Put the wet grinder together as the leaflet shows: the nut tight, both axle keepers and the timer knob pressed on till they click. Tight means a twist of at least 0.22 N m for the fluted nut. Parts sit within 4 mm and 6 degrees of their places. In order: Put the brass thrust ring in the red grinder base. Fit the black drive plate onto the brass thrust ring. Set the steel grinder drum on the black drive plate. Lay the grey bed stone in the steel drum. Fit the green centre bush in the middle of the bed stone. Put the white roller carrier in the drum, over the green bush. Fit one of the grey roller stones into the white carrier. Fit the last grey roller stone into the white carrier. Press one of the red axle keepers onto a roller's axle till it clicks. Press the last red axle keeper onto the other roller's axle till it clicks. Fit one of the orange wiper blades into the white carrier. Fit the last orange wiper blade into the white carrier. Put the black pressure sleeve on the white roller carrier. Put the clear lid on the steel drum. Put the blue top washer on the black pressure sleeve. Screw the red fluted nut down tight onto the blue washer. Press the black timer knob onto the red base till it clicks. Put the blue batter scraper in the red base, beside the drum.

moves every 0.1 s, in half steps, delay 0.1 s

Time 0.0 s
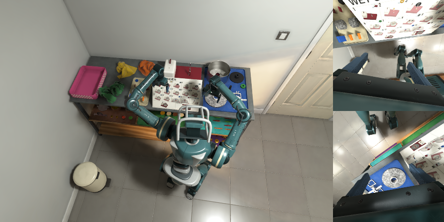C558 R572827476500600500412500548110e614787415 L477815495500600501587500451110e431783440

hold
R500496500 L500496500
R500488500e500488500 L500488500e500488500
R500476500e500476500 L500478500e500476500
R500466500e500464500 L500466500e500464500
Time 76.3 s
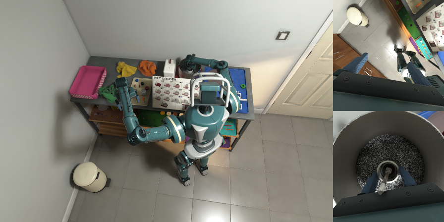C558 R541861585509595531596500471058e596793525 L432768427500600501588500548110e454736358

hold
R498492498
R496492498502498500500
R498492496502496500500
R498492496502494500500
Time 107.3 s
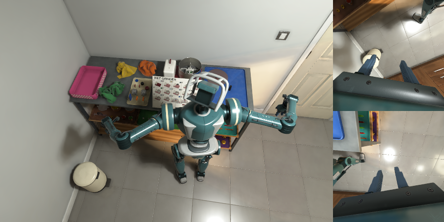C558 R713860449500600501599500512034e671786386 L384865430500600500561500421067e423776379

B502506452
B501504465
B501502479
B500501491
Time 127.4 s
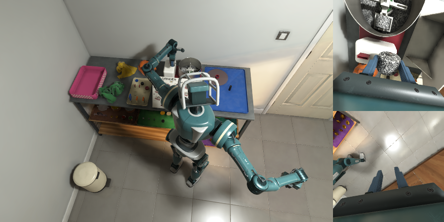C558 R681860324500600500580500440034e610786308 L505833579500600499487499401055e457792524

L612472509e589492539
L612472509e593486533
L612470509e598486526
L612474509e603484518
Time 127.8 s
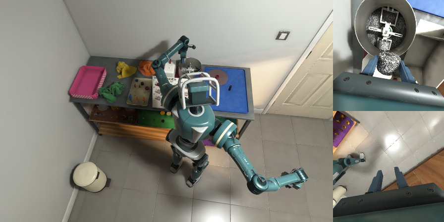C558 R681860324500600500580500441034e610786308 L531826581500600499487499401055e481791534

L610492509
L606516509
L580554506
L546588503
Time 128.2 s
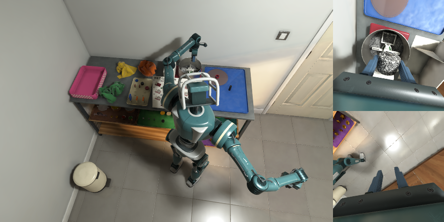C558 R681860324500600500580500440034e610786308 L551825583500600499487499401055e497789535

L518608502
L502608500
L498590498
L498566498
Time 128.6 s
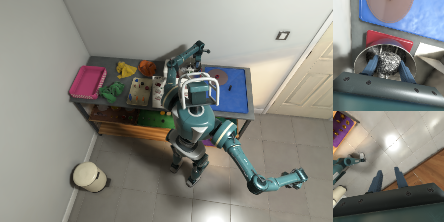C558 R681860324500600500580500440034e610786308 L558848584500600499487499401055e501800535

L500534498
L498510500e500496502
hold
hold
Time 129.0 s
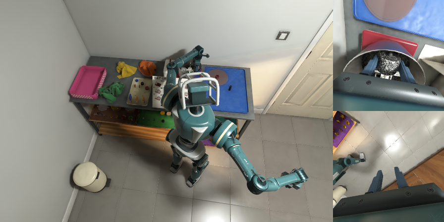C558 R681860324500600500580500440034e610786308 L558855583500600499487499401055e501802534

L500510498502498498500
L498522496502496496500
L498526496
L498522500
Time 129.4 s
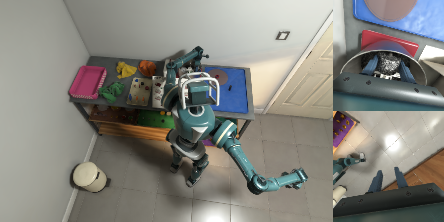C558 R681860324500600500580500440034e610786308 L557857583501600500488500401055e499802534

L500522500
L500526500
L500524500
L500518500
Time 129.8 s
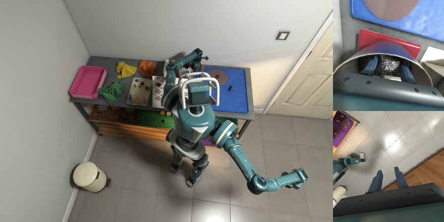C558 R681860324500600500580500440034e610786308 L557863583501600500488500401055e500805534

L500510498
hold
hold
hold
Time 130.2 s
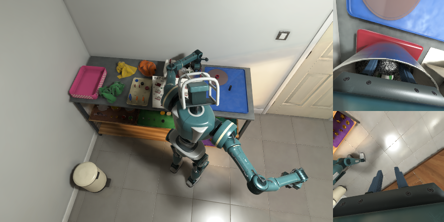C558 R681860324500600500580500440034e610786308 L557865583501600500488500401055e500806534

L500500500500500500510
L500500500500500500509
hold
hold
L498488500
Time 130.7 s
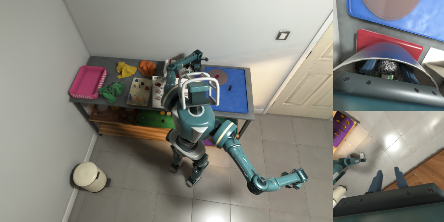C558 R681860324500600500580500440034e610786308 L557865583502600500488500401064e500806534

L498464500
L486434501
L468414497
L452402497500500500470
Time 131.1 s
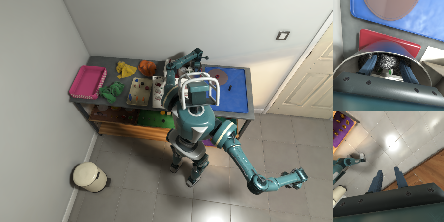C558 R681860324500600500580500440034e610786308 L555856583502600500488501401064e495802534

L446400497
L440402494e450456501
L434408493498500502500
L420422494
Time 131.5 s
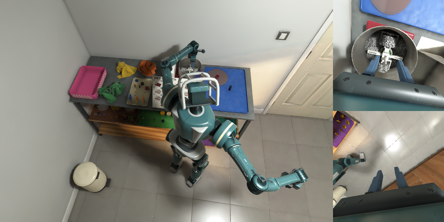C558 R681860324500600500580500440034e610786308 L546838582502600501488501401044e487796535

L408444493
L396472492
L390498491
L390522491
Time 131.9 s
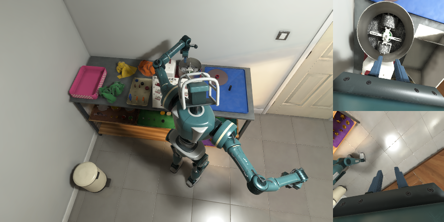C558 R681860324500600501580500440034e610786308 L524826580501600501488501401034e468792530

L395534489
L395542489
L394544491
L394544491
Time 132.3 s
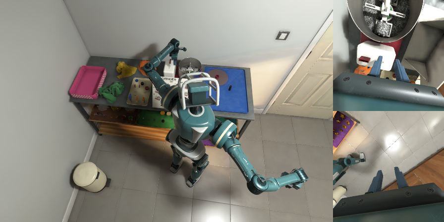C558 R681860324500600501580500440034e610786308 L504832578501600500488501401034e455792523

L396544492
L397544490
L392544491500500502500
L394542491
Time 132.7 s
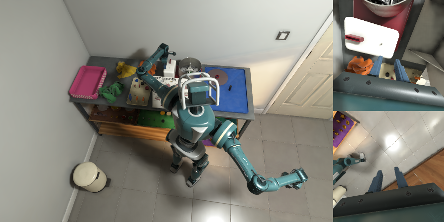C558 R681860324500600501580500440034e610786308 L480843576501600500488500401034e440789511

L394544491
L397546488
L397550486
L401554482e477496468
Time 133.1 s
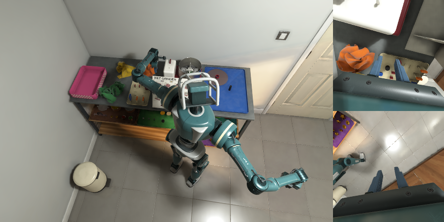C558 R681860324500600501580500440034e610786308 L461851575500600500488500401034e435787505

L406558478
L410564477
L414570471
L419572470
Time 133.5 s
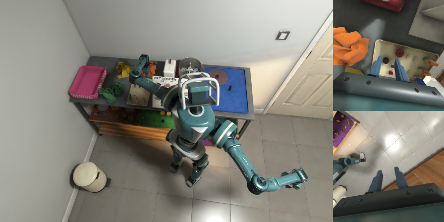C558 R681860324500600501580500440034e610786308 L441863570501600500488500401034e431786499

L419574468
L431566471
L446554476
L467534487
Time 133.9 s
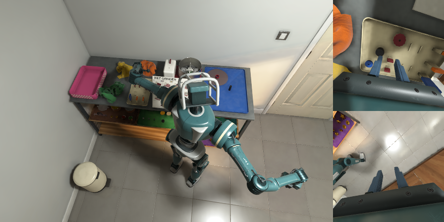C558 R681860324500600501580500440034e610786308 L423880564501600500488500401034e431787499

L484514494
hold
hold
L502508500500502502500
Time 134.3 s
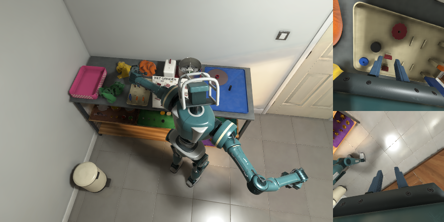C558 R681860324500600501580500440034e610786308 L420883562500600500488500401034e432788500

L502518500
L502522502
L502520502500502500500
L500512502
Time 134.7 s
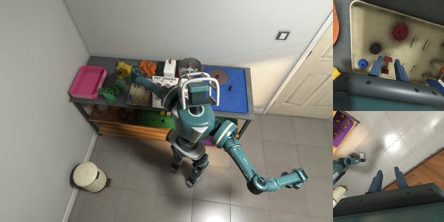C558 R681860324500600500580500440034e610786308 L421887563500600500487500401034e433789502

hold
L500500500
L500500500500500500466
L500500500
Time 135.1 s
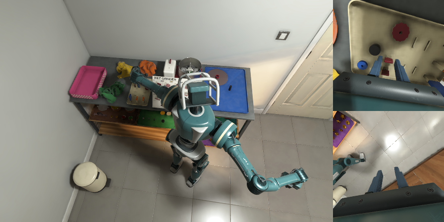C558 R681860324500600500580500440034e610786308 L421887563500600500487500401029e433789503

hold
hold
hold
hold
L508478501
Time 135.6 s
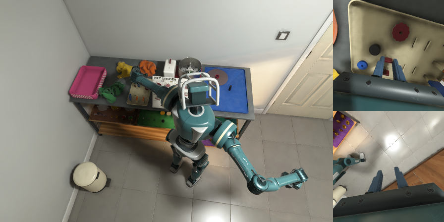C558 R681860324500600500580500440034e610786308 L421887563500600500487500401023e433789503

L518454504
L539430512
L556418520
L570412525
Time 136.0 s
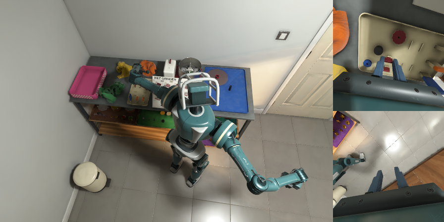C558 R681860324500600500580500440034e610786308 L426877564500600501486501401023e431786499

L572412523
L572412523
L574410524
L580416526
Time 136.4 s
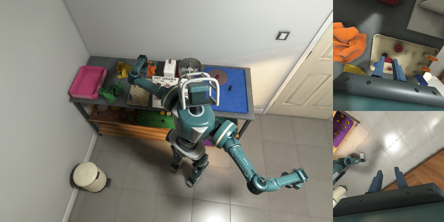C558 R681860324500600500580500440034e610786308 L441858569499600501486501401023e430784497

L586420527
L592432525
L600444524
L608458525
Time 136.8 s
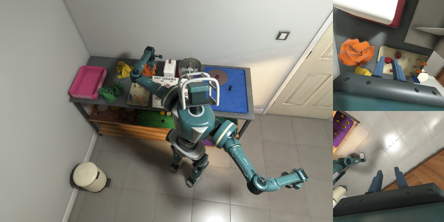C558 R681860324500600500580500440034e610786308 L458842574499600500486500401023e433785502

L610472525
L616486524
L616496522
L616502522500498500500e565520557
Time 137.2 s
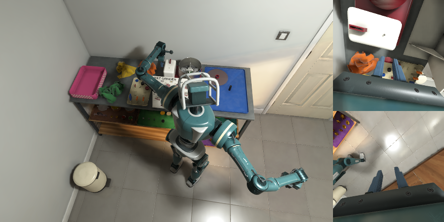C558 R681860324500600500580500440034e610786308 L484837580499600500486500401023e446791516

L616504524e571516553
L618504522e579512552
L616506522
L608516521
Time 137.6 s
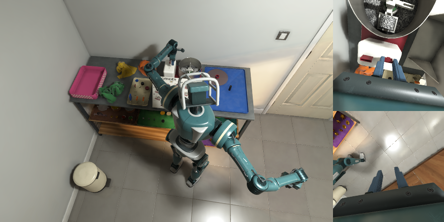C558 R681860324500600500580500441034e610786308 L506837584499600500487500401023e457794525

L595530518
L557546510
L522552504
L500536500
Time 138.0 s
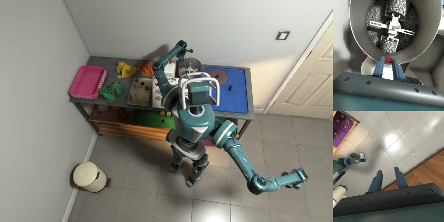C558 R681860324500600500580500440034e610786308 L522846587499600500487500401023e472798531

L498514500
hold
hold
L496512502
